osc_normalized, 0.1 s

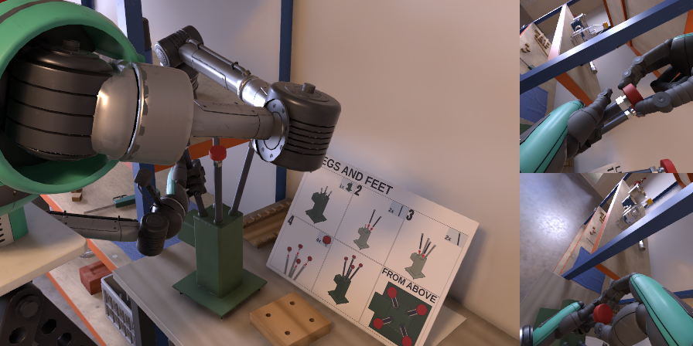R 420 77 389, 14 -16 -98, 39 92 -9, 24, tips 14 27 124, 24 67 125, 6 66 124, -10 40 58, -21 41 52. L 480 47 319, 94 -26 21, -29 -95 10, 0, tips 63 -98 78, 23 -43 56, 5 -45 53, -13 -44 53, -28 -41 61. Base. Camera -284 -741 897, 66 58 -48, 66 -75 1

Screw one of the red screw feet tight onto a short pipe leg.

[0.000, 0.000, 0.000, 0.038, -0.056, -0.311, 0.81, 0.006, -0.019, 0.006, 0.000, 0.000, 0.000, 0.001, 0.008, 0.000, 0.000, 0.000, 0.000, 0.000, 0.000, 0.000, 0.000, 0.000, 0.000, 0.000, 0.000, 0.000, 1.00, 0.000, 0.000, 0.000, 0.000, 0.000, 0.000, 0.000, 0.000, 0.000, 0.000, 0.000, 0.000, 0.000, 0.000, 0.000, 0.000, 0.000, 0.000]
